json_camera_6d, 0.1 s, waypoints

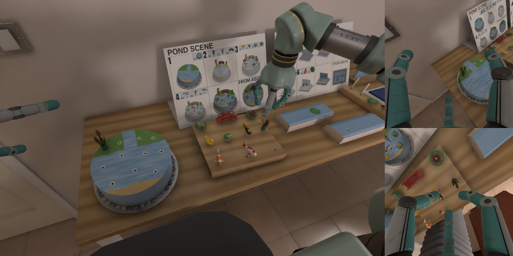R 236 -69 606, 0 69 72, 62 56 -54, 44, tips 0 -30 147, 26 15 147, -26 15 146. L -336 -29 365, 19 -30 93, 96 -15 -24, 142, tips 0 82 147, 71 -41 147, -71 -41 147. Base. Head -19 46. Camera 552, 0 -69 -72
{"right": {"position": [0.236, -0.069, 0.606], "rotation": [0.781, -0.451, 0.432, 0.625, 0.564, -0.540], "gripper": 0.044, "thumb": [0.000, -0.030, 0.147], "index": [0.026, 0.015, 0.147], "middle": [-0.026, 0.015, 0.146]}, "left": {"position": [-0.336, -0.029, 0.365], "rotation": [-0.213, -0.941, -0.263, 0.959, -0.149, -0.242], "gripper": 0.142, "thumb": [0.000, 0.082, 0.147], "index": [0.071, -0.041, 0.147], "middle": [-0.071, -0.041, 0.147]}, "base": [0.000, 0.000, 0.000], "head": [-0.327, 0.804]}

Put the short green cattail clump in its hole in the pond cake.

{"right": {"position": [0.253, -0.061, 0.621], "rotation": [0.780, -0.464, 0.420, 0.625, 0.551, -0.552], "gripper": 0.044, "thumb": [0.000, -0.030, 0.147], "index": [0.026, 0.015, 0.147], "middle": [-0.027, 0.015, 0.146]}, "left": {"position": [-0.337, -0.029, 0.365], "rotation": [-0.213, -0.941, -0.264, 0.959, -0.149, -0.242], "gripper": 0.142, "thumb": [0.000, 0.082, 0.147], "index": [0.071, -0.041, 0.147], "middle": [-0.071, -0.041, 0.147]}, "base": [0.000, 0.001, 0.000], "head": [-0.327, 0.804]}
